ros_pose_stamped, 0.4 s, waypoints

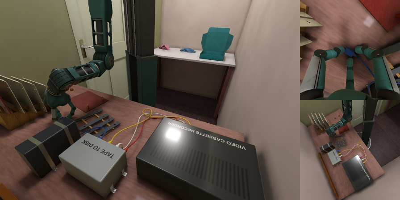R 372 113 21, 8 -13 -99, -54 83 -15, 33, tips 0 -25 152, 21 12 152, -21 12 153. Base. Camera 281 776 438, -45 -73 -52, -86 52 1
pose: {position: {x: 0.3717, y: 0.1132, z: 0.0210}, orientation: {x: -0.282, y: 0.957, z: -0.072, w: 0.021}}
gripper: {position: 0.0326}
thumb: {thumb_x: 0.0000, thumb_y: -0.0250, thumb_z: 0.1521}
index: {index_x: 0.0210, index_y: 0.0121, index_z: 0.1521}
middle: {middle_x: -0.0212, middle_y: 0.0122, middle_z: 0.1525}
base: {forward: 0.0000, left: 0.0000, turn_left: 0.000}

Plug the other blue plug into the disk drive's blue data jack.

pose: {position: {x: 0.3738, y: 0.1101, z: 0.0187}, orientation: {x: -0.277, y: 0.952, z: -0.122, w: 0.036}}
gripper: {position: 0.0251}
thumb: {thumb_x: 0.0000, thumb_y: -0.0214, thumb_z: 0.1511}
index: {index_x: 0.0164, index_y: 0.0096, index_z: 0.1506}
middle: {middle_x: -0.0161, middle_y: 0.0092, middle_z: 0.1505}
